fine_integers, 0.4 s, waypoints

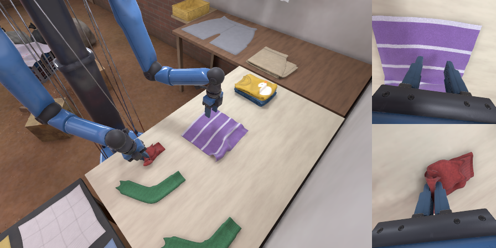R 374 -17 771, 8 33 -94, 20 92 34, 10. L 453 366 852, 0 0 -100, 0 100 0, 44. Base. Camera 833 -165 1566, -46 42 -78, 70 72 -2
37362,-1655,77114,3336,30336,5370,1002,45291,36624,85192,45,31376,66,4401,0,0,0

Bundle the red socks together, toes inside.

37157,778,80062,1892,30993,-1442,552,45320,36629,85180,44,31379,64,4401,0,-21,-3
